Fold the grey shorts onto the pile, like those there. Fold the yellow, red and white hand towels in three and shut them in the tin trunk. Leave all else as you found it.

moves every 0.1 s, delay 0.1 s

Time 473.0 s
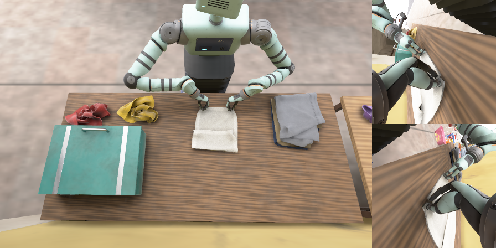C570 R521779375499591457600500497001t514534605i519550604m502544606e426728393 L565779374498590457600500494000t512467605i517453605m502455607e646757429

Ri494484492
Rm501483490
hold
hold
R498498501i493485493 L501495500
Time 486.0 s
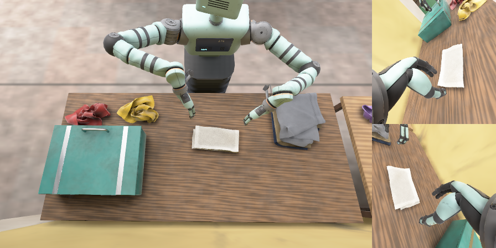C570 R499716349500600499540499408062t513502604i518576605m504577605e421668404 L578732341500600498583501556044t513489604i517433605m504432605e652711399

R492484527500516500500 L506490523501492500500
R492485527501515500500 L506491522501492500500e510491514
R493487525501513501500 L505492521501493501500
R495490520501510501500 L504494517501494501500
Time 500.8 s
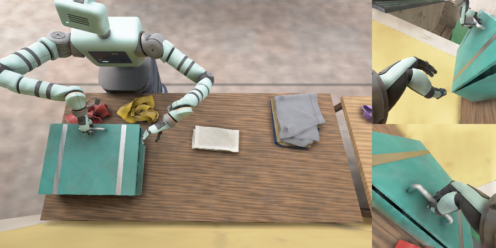C570 R381735326500600500500500400000t513535603i518540605m504536601e310669365 L458713306468577444577556532044t513489604i517433605m504432605e522726391

R500495499
hold
hold
R499494499
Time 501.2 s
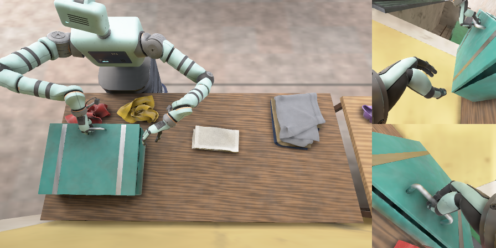C570 R381734326500600500500500400000t513535603i518540605m504536601e310669365 L458713306468577444577556532044t513489604i517433605m504432605e522726392

R499489498i496477486
R500485497
R500483497
R499482496
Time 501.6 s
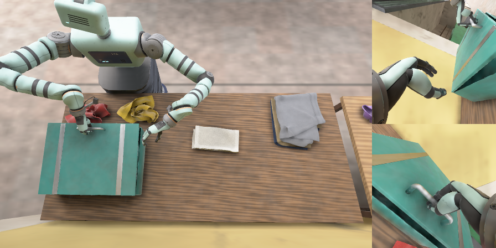C570 R381730324500600500500500400000t513536603i518540605m504536601e310667366 L458713306468577444577556532044t513489604i517433605m504432605e522726392

R500481496t505527485i496476486
R500481496
R500482495
R500482495t505526486i496475485
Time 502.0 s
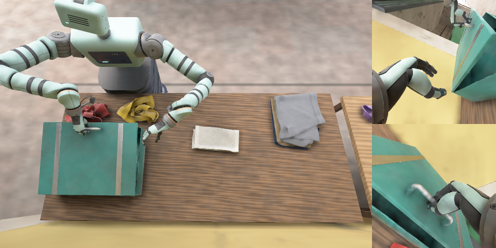C570 R381724322500600501500501400000t513536603i518541605m504536601e310665367 L458713305468577444577556532044t513489604i517433605m504432605e522726392

R500482495
R500483495
R500483495
R500483494
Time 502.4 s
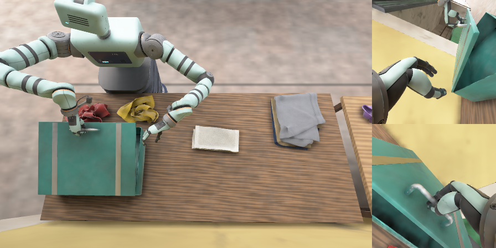C570 R381717319500600501500501400000t513536603i518541605m504536601e311662368 L458713305468577444577556532044t513489604i517433605m504432605e522726392

R500481494
R500481494
R500483494
R500484495t505525486
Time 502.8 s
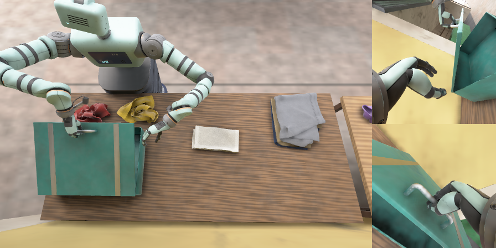C570 R381710315500600501500501400000t513536603i518541605m504536601e312661369 L458713305468577444577556532044t513489604i517433605m504432605e522726392

R500485495
R500487496i496474484
R500489498
hold
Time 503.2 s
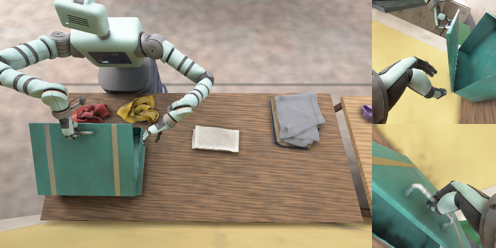C570 R381706312500600501500501400000t513537602i518541605m504536601e313660369 L458713305468577444577556532044t513489604i517433605m504432605e522726392

Rt505524487
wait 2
R500494502 L499497501501499504500t500506500i500494500m500495500
R500492500 L499496499503497507500t500510500i500490500m500491500
R500490499499500500500 L499496498505495510500
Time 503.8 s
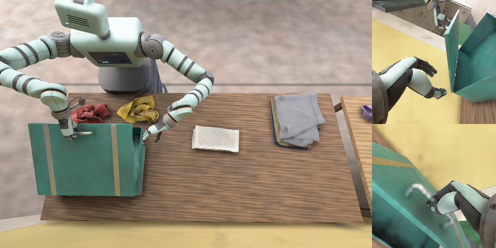C570 R381705312500600501500501400000t513537602i518541605m504536601e313660369 L458713305465576445574558534049t513491604i517430606m504430605e522727392

R500490499 L498495498505494512500
R501489499498500499500 L498495497505494513500e495509497
R500488498 L498495497506494513500e495509497
R500488498 L498495497506494513500
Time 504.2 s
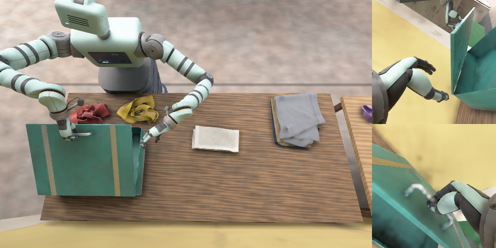C570 R381703310500600500499500400000t513537602i518541605m504536601e314660369 L457711303456574449559567545063t513498604i518423605m504423605e521729392

R501489499 L498495498505494513500
R501489499 L498495498505494513500
R500488499 L498495497506494513500
R500488498t505523488i496473483 L498495497506494513500
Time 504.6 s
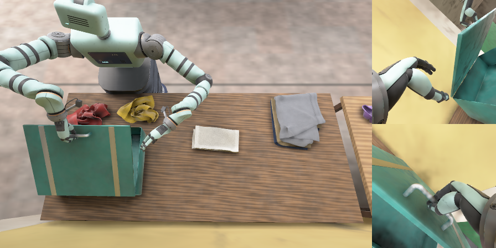C570 R380700307500600500499500400000t513537602i518542605m504536601e315659368 L456710301447569451541572556063t513499604i518423605m504423605e520731392

R501488498 L498494498505493513500
R500488498 L498494498505493513500
R500489498 L498495498505494513500
R501489498 L498495498505494513500
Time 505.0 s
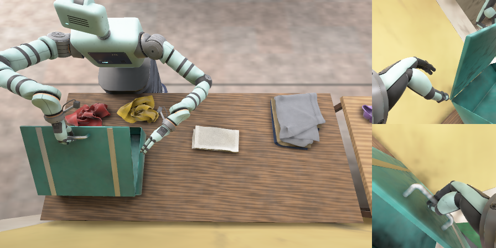C570 R380698305500600500499500400000t513537602i518542605m504536601e316659368 L455708298438562451520572566063t513499604i518423605m504423605e519733392

R500489498 L498495498506494513500
R500489498 L498495498506494513500
R501488498 L498495498505494513500
R501488498 L498495498505494513500
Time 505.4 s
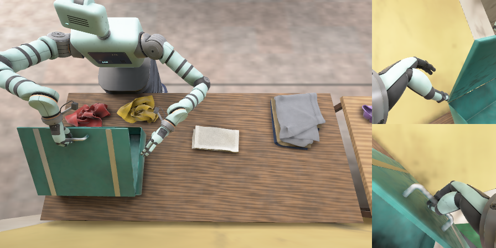C570 R380695302500600500499500400000t513537602i518541605m504536601e318659367 L454707296431553451500568574063t513499604i518423605m504423605e516737390

R500488498 L497495498506494513500
R500489498 L497495498506494513500
R500489497i496472483 L497495498506494513500
R500488497 L498495498505493513500
